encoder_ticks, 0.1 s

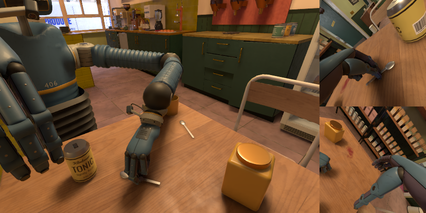R joints 98 41 -58 101 -118 99 -130, 810 -207 1089, 0 0 -100, 100 0 0, 116, tips 15 -27 139, 23 111 142, 6 111 142, -11 111 137. L joints 94 33 -84 95 93 -46 -12, 809 -35 833, 6 -17 -98, -33 93 -18, 2, tips 15 -29 144, 23 -45 142, 6 -46 142, -9 -34 59. Torso joints 220. Camera 1069 -223 1225, -58 66 -48, 76 65 -4
3169,2510,1392,3197,709,3177,565,116,15,-27,139,23,111,142,6,111,142,-11,111,137,3120,2428,1091,3134,3110,1525,1914,2,15,-29,144,23,-45,142,6,-46,142,-9,-34,59,220

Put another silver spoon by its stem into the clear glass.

3167,2510,1392,3198,708,3177,565,116,15,-27,139,23,111,142,6,111,142,-11,111,137,3129,2427,1090,3134,3118,1522,1915,0,15,-35,144,23,-43,141,6,-43,141,-9,-34,59,221
